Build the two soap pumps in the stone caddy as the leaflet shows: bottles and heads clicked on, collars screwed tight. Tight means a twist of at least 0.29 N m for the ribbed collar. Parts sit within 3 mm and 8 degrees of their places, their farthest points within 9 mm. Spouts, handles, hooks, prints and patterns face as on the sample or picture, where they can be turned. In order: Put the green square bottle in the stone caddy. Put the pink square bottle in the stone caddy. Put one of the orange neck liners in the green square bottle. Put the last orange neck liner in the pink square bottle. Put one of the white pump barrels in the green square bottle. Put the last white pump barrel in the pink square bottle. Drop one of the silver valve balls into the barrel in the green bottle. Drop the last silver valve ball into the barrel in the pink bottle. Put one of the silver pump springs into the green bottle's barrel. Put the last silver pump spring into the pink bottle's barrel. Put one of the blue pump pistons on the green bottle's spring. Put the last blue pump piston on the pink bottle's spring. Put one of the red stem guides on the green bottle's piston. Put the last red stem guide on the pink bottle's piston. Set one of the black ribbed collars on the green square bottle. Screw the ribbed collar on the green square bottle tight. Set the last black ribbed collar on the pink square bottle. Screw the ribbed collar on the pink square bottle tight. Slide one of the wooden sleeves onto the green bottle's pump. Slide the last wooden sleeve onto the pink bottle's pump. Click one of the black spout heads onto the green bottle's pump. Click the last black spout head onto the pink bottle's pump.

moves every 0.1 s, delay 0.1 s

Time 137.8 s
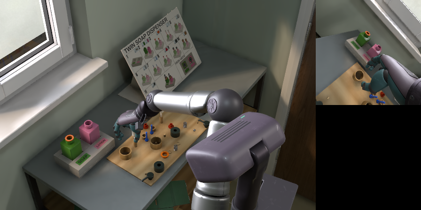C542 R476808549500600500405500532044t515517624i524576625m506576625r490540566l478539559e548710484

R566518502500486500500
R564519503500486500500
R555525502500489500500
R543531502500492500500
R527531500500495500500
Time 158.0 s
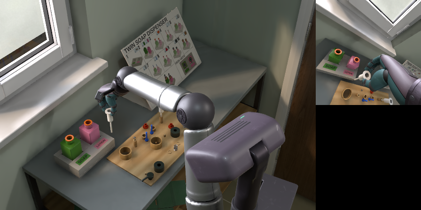C542 R454779557500600500433500574024t515526624i524564625m506565625r490542556l478542551e526703471

R444474482501494500500
R444474482501495501500
R445477483500495501500
R451491484500496501500
R460506487500497500500
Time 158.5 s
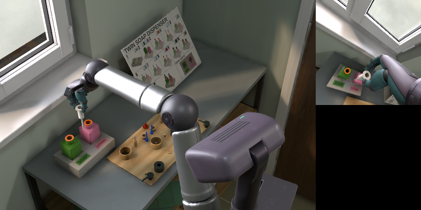C542 R429768550500600500427500569024t515526624i524564625m506565625r490542556l478542551e516706473

R476516492
R489517496e494506507
R498511499e499503505
hold
hold
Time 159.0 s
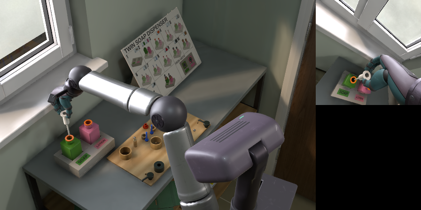C542 R419773546500600500426500567024t515526624i524564625m506565625r490542556l478542551e510709476

hold
R501500499
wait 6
R501501500
R500503500499500501500
R500507500
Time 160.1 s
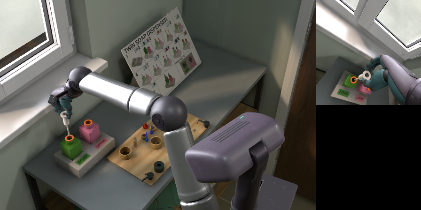C542 R418773546500600500426500567024t515526624i524564625m506565625r490542556l478542551e510709476

R501511499
R501518499
R501525499
R501531500
R501534499
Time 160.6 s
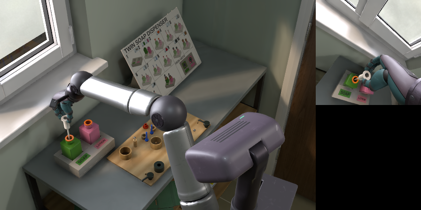C542 R418779546499600499426500567024t515526624i524564625m506565625r490542556l478542551e509710477

R501535499
R501535499
R501534500
R501531500
R501526499
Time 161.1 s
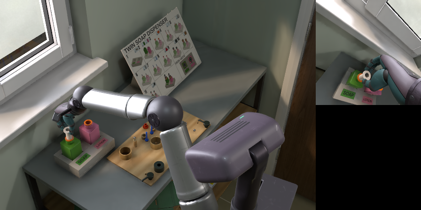C542 R418794546499600499426500567024t515526624i524564625m506565625r490542556l478542551e507712480

R501519499
R501512499
R501507500
R501503500
Rt499511497i500496499m499495498r500501500
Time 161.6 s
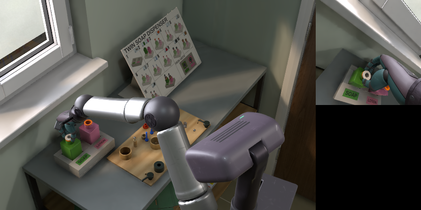C542 R418803546499600499425500567024t515526624i524564625m506565625r490542556l478542551e505714481

hold
hold
hold
hold
Rt500505499i500498499m500497499
R501499500t500500501i499500500m500499500
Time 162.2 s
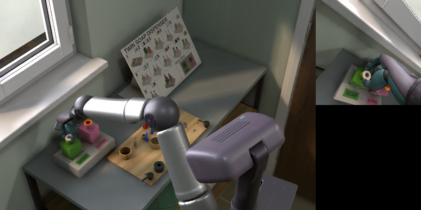C542 R418803546499600499425500567023t515526624i524564625m506565625r490543556l478542551e505714481

Rt500498500i500502500m500502500
Rt500496500i500505500m500505500
R501495499t500492499i500512500m500511500r500499502l500499501
R501489500t500492500r500500504l500498504
R505479502t500496500i500507500m501506500r500499504l500499503
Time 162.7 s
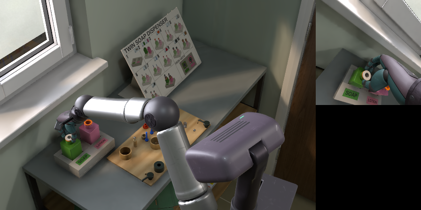C542 R418803546500600499426500567034t515521624i524569625m506570625r490543556l478541552e505714481

R513473507l501499506
R528476516500502500500r500497504
R543484525500504500500r500498504
R553492531500506500500r500499504l500500502
R556496533500508500500r500500502
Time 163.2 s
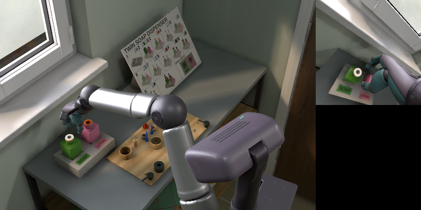C542 R426794551499600499427500568044t515517624i524576625m507576625r490540563l479539558e511711480

R557497533500508500500r500500502
R557498533500509500500
R558497533500508500500
R557498533501508499500
R557498533500508499500e523501508
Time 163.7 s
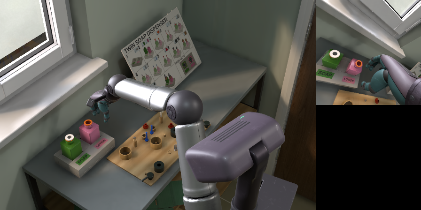C542 R450793565499600499435500576044t515517624i524576625m507576625r490540566l479539559e522709482

R557498533500509499500e523503509
R558498534500509500500e522504510
R557497533500509500500e520505509
R557497533501508500500
R557498533501508500500
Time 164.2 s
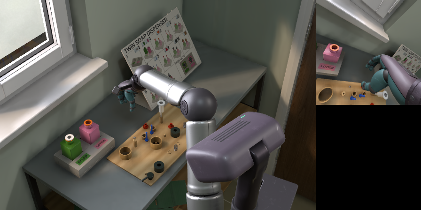C542 R474792580500600499446500584044t515517624i524576625m507576625r490540566l479539559e531710486

R558498533500508500500
R556500532500508500500
R549509528500506500500
R539518522501504500500
R524522513
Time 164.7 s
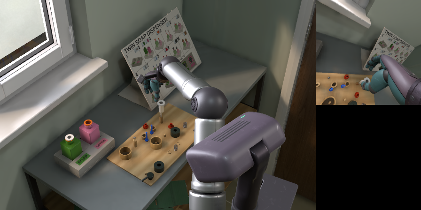C542 R497793594500600500455500589044t515517624i524576625m507576625r490540566l479539559e539714491

R512520506
R504512501500501500500
hold
hold
hold
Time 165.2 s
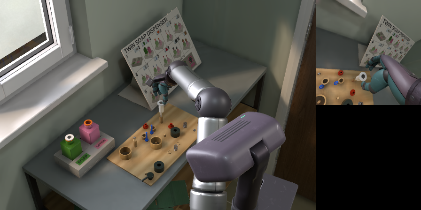C542 R504800598499600500457500590044t515517624i524576625m507576625r490540566l479539559e541718495

hold
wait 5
R500504498
R500509498
R500513498
R500512498501500499500
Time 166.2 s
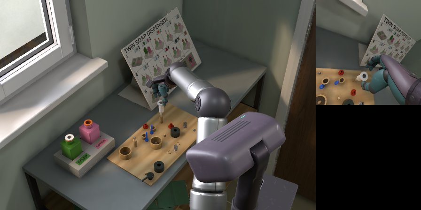C542 R503802598500600500457500590044t515517624i524576625m507576625r490540566l479539559e541718495

R501509498
R501506499
R501503499500500500500
hold
hold
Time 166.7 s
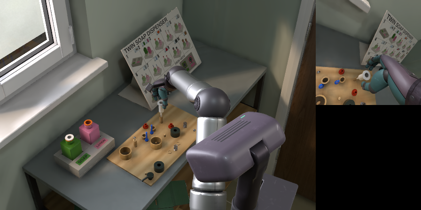C542 R504806598500600500457500590044t515517624i524576625m507576625r490540566l479539559e541719496

hold
Rt500505500i500495500m500495500
hold
Rm500495500
Rt500504500i500495500m500495500
Rm500495500
Rt500504500i500495500m500495500
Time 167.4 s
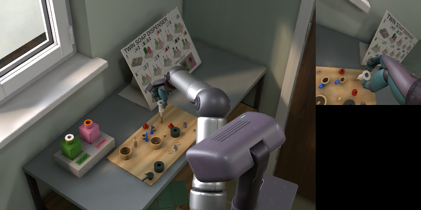C542 R504806598500600500457500590033t515522624i524571625m506570625r490540566l479539559e541719496

Rt500504500i500495500m500495500
Rt500504500i500495500m500495500
Rt500499500i500498500m500500499
Rt501505499i499499500m500498499
Rt501510498i499498499m500497499r500501498l500500498
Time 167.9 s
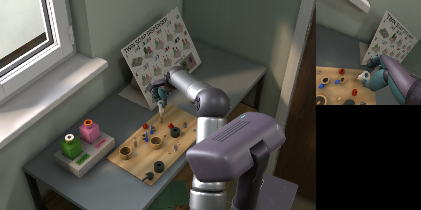C542 R504806598500600500457500590026t515524625i524565626m507565626r490540566l479539559e541719496

Rt501514497i499496499m500495499r500500497l501500497
Rt501512497i499495498
Ri499493498m499493497r500500497l501501498
Rr500500497l500500498
Rl500500498
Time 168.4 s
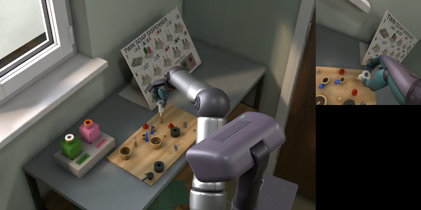C542 R504806598500600500457500590024t515527624i524566625m506565625r490540563l479540556e541719496

Rt501511498m500495499r500500497l500500498
hold
Rr500501497l500501498
R500494499
R500488499
R500476499t501512497m500495498r499501498l500501498
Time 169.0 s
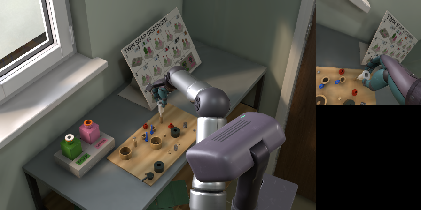C542 R504806598500600500457500590024t515526624i524566625m506564625r491541558l479541553e541719496

R499466498
R491456494
R480453489500498500500r500502499
R465458483500496500500
R453467478500495500500
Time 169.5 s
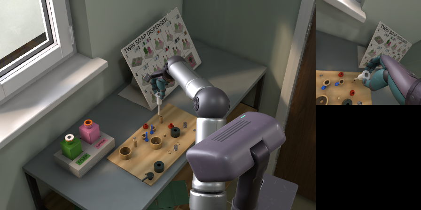C542 R501792597500600500457500590024t515526624i524566625m506564625r490542556l478542551e539715492

R445474475500494500500
R443477473500494500500
R442477473500493500500
R443477473500493500500
R443477473500493500500
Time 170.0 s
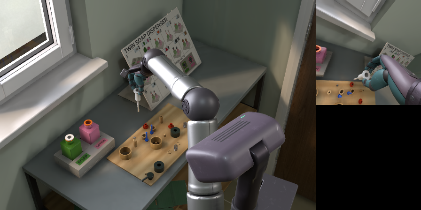C542 R479780587500600500449500586024t515526624i524566625m506564625r490543556l478542551e531710486

R443478473500493500500
R443477473500493500500
R443477474500493500500
R443478474500493500500e480503499
R444481474500494500500e479505501
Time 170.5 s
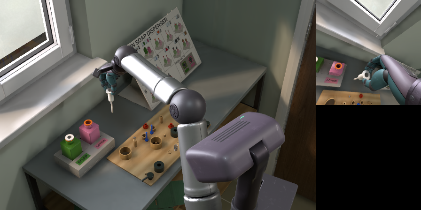C542 R454771576501600500441500581024t515526624i524566625m506564625r490543556l478542551e522710483

R451494477500495501500
R460508481
R476517488
R488518493500499500500
hold
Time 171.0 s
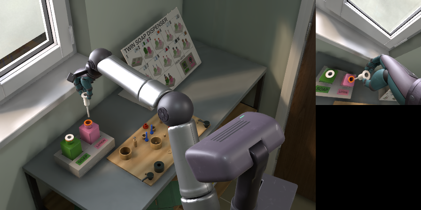C542 R434770567501600500436500577024t515526624i524566625m506564625r490543556l478542551e514712483

R500506499
Rt500512497
R501500499
hold
hold
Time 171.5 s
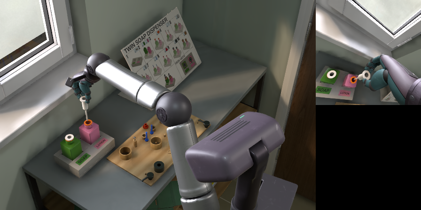C542 R433773567501600500435500576024t514526624i524566625m506565625r490543556l478542551e513712483

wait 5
R501500500
R501502500501500500500
R501506500
R501511499
R501519499
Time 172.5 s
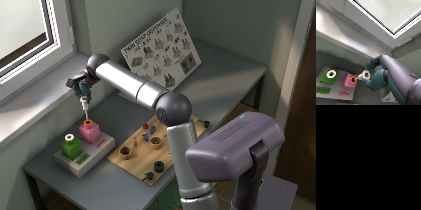C542 R433774567501600501435500576024t514526624i524565625m506565625r490543556l478542551e513712483

R501526499
R501531499
R501534499
R501535499
R501536499
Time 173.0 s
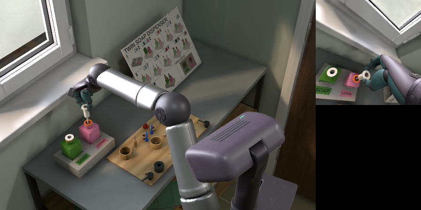C542 R433785567501600501435500576024t514526624i524565625m506565625r490543556l478542551e513713485

R501535499t502511497
R501532499
R501526499
R501520499
R501512500
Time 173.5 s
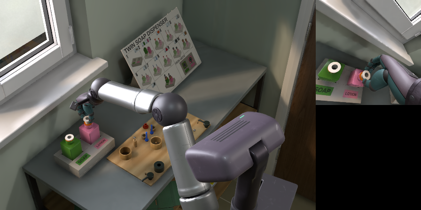C542 R433799567501600501435500576024t514526624i524566625m506565625r490543556l478542551e510716487

R501507500
hold
hold
hold
Rt501506499i499497499m500497499
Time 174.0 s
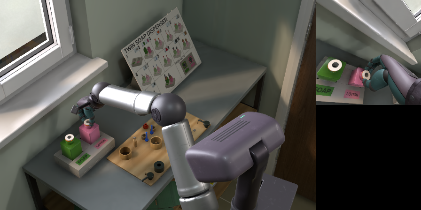C542 R434803567501600501435500576024t514526624i524565625m506564625r490543556l478542551e510717488

Rt500499500i500500501m500500501
Rt500498500i500502500m500502500
Rt500496500i500504500m500504500
Rt500493500i500509499m500510499r500499502l500499501
Rt501493500i500508500r500496503l501497503
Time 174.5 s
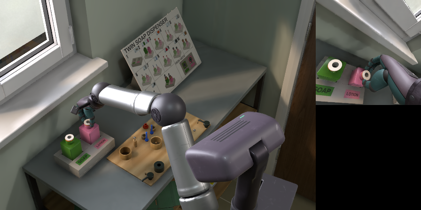C542 R434803567501600501435500576030t514523624i524568625m506567625r490543556l478542551e510717488

Rt501497500i500505500m500506500r500499505l501498505
Rr500499504
Rr500500507l500500502
Rr500499505l500500502
R500496499
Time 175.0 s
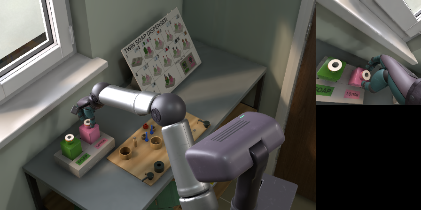C542 R434803567501600501435500576041t515519624i524575625m506575625r490540563l479539556e510717488

R500491499r500500502l500500502
R500486499
R501483499l500500502
R501485500
hold
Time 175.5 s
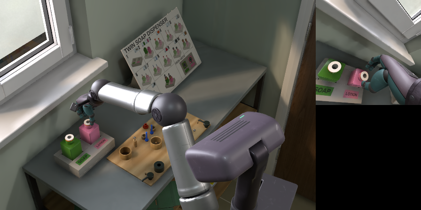C542 R433799567501600501435500576041t515519624i524575625m506575625r490540566l478539559e510716487

R501496499l501500501
hold
hold
hold
hold
R501500500
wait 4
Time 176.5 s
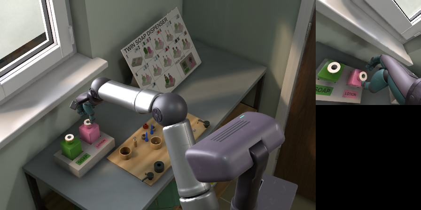C542 R434798567501600501435500576041t515519624i524575625m506575625r490540566l479539560e511716487

Rt500497501i499505501m500496498
Rt500487502i497515502m499483488
Rt500477500i495524500m499470468
Rt500474498i494524497m500475458
Rt500481497i494516496m501487464
Ri496508498m501497484
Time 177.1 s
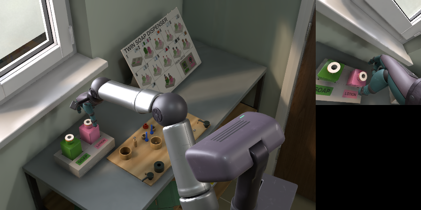C542 R434798567501600501435500576064t515494624i518601625m505545588r490540566l479539560e511716487

Rm501498493
Rm500500496
hold
hold
hold
R506501500t500510502i500494502
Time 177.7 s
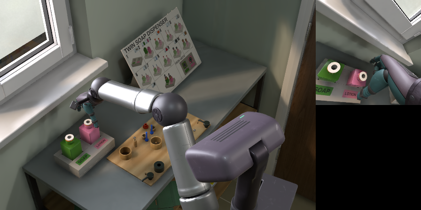C542 R434798567501600501435500576072t515488623i515606624m506544574r490540566l479539560e511716487

R513504502t500516500i500488502
R527509504500499500500t500516498i500484500
R539514507500498500500t500511494i500488497
R550519508500497500500t501511487i500490489
R557522510500496500500t501510485i501488483
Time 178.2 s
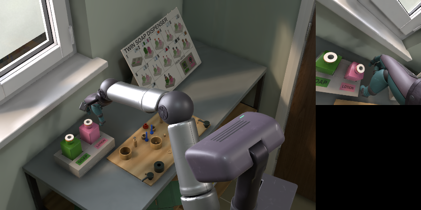C542 R443801569501600501434500575044t515507620i515588623m506544574r490540566l479539560e515715488

R560523510500496501500t501512488i501490486
R561525510499496501500t501512494i501490492
R558530510499496501500i501490498
R552537509499495500500t500506499i500497499
R539543506500496500500t501511496i502489495m500500498r500500498l500500498
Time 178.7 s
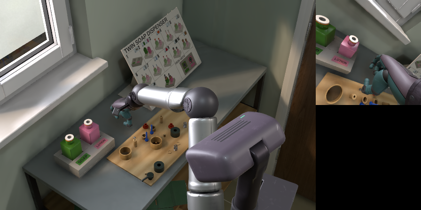C542 R468813574500600500430500571018t517524607i517570607m506544574r490540566l479539560e533716493

R526545504500497500500t501504500i501495500m500499500r500500499l500499500
R514538501t501504498i502489497m500500499r500500499l500500499
R507527500t500496502i500501503m500500501r500500501l500500501
R503514499t500501500i500496500
R502506499t501513495i502488495m500500498r500501498l500501498
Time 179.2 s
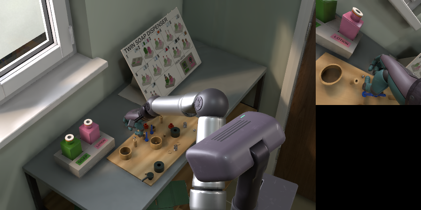C542 R476829575500600500427500569009t518529605i518563606m506544573r490540566l479539559e541724501

Rt500500501i499502501m500500501r499500500l500500501
Rr500500501l500500501
hold
hold
hold
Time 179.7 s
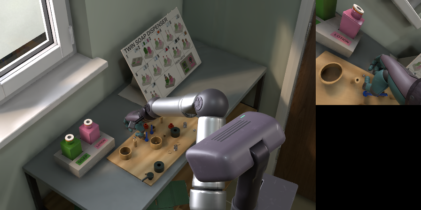C542 R477830575500600500427500569010t518529607i518565608m506544574r490540566l478539560e541725502

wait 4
R500505498
R501511498500499501500
R501515498
R501514499
R500511498
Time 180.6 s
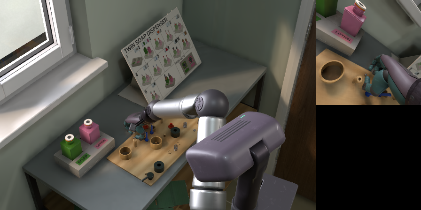C542 R477833575499600500427500568010t518529607i517565608m506544574r490540566l478539560e542727504

R500508498
hold
R501501499
hold
hold
Rt500505500i501495500
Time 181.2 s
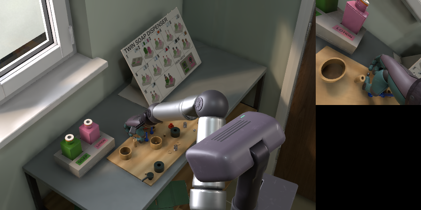C542 R477836575499600500427500568010t518529607i518565608m506544574r490540566l478539560e542729505

hold
hold
Ri500495500
Rt500501500i500495500
Rt500501500i500495500
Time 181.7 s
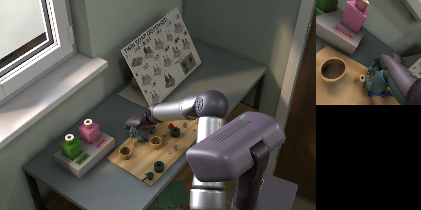C542 R477836575499600500427500568002t518534607i518559608m506543574r490540566l478539560e542729505

Rt500503500i501495500
Rt500500499i500499499r500500499
Ri500499499m500500498r500500498l501500498
Rt500500498m500500497r500500497
Rt500503499i500498500m500500497r500500497l501500497
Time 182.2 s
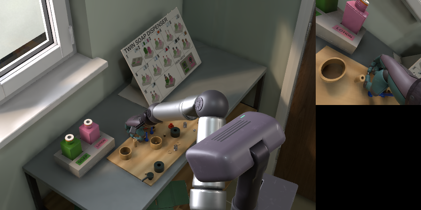C542 R477836575499600500427500568001t517534606i519556608m506544573r490540565l479539559e542729505

Rm500500497
Rr500501498l500501498
Ri500498499
Rm500500499
hold
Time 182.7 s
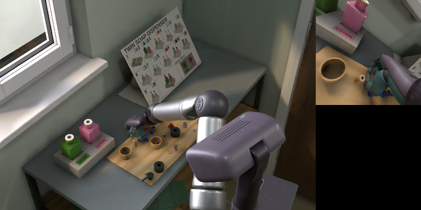C542 R477836575499600500427500568000t517535606i519556608m506544570r490541562l479540556e542729505

R500498499
R500496499
R500494499
R500494499
R501495499
